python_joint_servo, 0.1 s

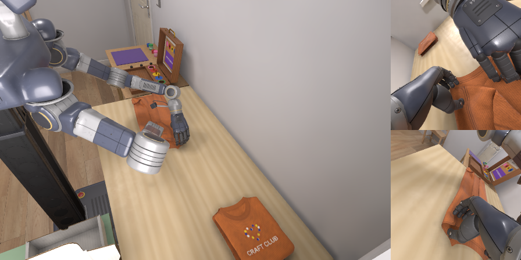R joints 46 79 -129 104 96 -19 -39, 355 -69 17, 1 5 -100, 13 99 6, 38, tips 15 20 124, 21 73 125, 4 73 125, -13 74 122, -28 75 109. L joints 3 53 -63 53 77 -66 -63, 496 -87 17, 0 0 -100, 12 99 0, 37, tips 15 -21 124, 21 -73 126, 4 -73 125, -13 -74 122, -28 -76 109. Torso joints 562. Base. Camera 198 -840 828, 35 65 -68, 90 -44 4
right.servo_j([0.808, 1.386, -2.252, 1.807, 1.682, -0.334, -0.687])
right.gripper.move(0.038)
right.move_thumb(0.015, 0.020, 0.124)
right.move_index(0.021, 0.073, 0.125)
right.move_middle(0.004, 0.073, 0.125)
right.move_ring(-0.013, 0.074, 0.122)
right.move_little(-0.028, 0.075, 0.109)
left.servo_j([0.047, 0.918, -1.091, 0.926, 1.353, -1.151, -1.091])
left.gripper.move(0.037)
left.move_thumb(0.015, -0.021, 0.124)
left.move_index(0.021, -0.073, 0.126)
left.move_middle(0.004, -0.073, 0.125)
left.move_ring(-0.013, -0.074, 0.122)
left.move_little(-0.028, -0.076, 0.109)
torso.move(0.562)
base.move(0.000, 0.000, 0.000)

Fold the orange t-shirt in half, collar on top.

right.servo_j([0.807, 1.378, -2.253, 1.798, 1.684, -0.336, -0.695])
right.move_thumb(0.015, 0.020, 0.125)
right.move_ring(-0.013, 0.074, 0.121)
right.move_little(-0.028, 0.076, 0.109)
left.servo_j([0.042, 0.917, -1.089, 0.912, 1.356, -1.148, -1.101])
left.move_index(0.021, -0.073, 0.125)
